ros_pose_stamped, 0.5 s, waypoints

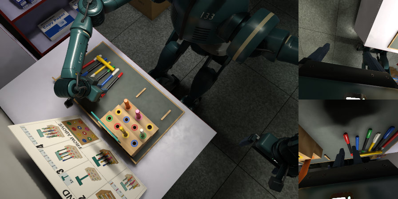R 511 -118 66, -47 -5 -88, 11 -99 0, 24. L 337 474 188, 0 0 -100, 0 -100 0, 110. Base. Camera 598 267 824, -24 -25 -94, -70 72 -2
right_pose: {position: {x: 0.5108, y: -0.1178, z: 0.0660}, orientation: {x: 0.968, y: 0.056, z: -0.245, w: 0.012}}
right_gripper: {position: 0.0243}
left_pose: {position: {x: 0.3375, y: 0.4735, z: 0.1880}, orientation: {x: -1.000, y: -0.001, z: -0.001, w: 0.000}}
left_gripper: {position: 0.1100}
base: {forward: 0.0000, left: 0.0000, turn_left: 0.000}

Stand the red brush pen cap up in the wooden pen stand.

right_pose: {position: {x: 0.4920, y: -0.1224, z: 0.0277}, orientation: {x: 0.968, y: 0.052, z: -0.245, w: 0.012}}
left_pose: {position: {x: 0.3373, y: 0.4733, z: 0.1883}, orientation: {x: -1.000, y: -0.001, z: -0.001, w: 0.001}}
base: {forward: -0.0001, left: -0.0001, turn_left: 0.000}
